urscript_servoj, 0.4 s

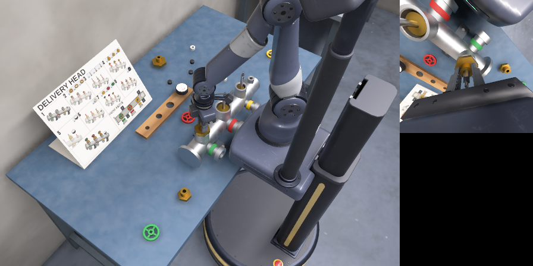R joints -36 19 124 0 37 158, 279 162 977, 0 0 -100, -85 53 0, 26. Torso joints 578. Base. Camera -166 812 2026, 33 -48 -81, -81 -59 2
servoj([-0.6357, 0.3375, 2.1568, 0.0010, 0.6458, 2.7598])
rq_move(196)
set_torso([0.578])
set_base([0.000, 0.000, 0.0000])

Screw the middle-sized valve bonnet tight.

servoj([-0.6370, 0.3354, 2.1567, 0.0003, 0.6487, 2.7638])
rq_move(161)
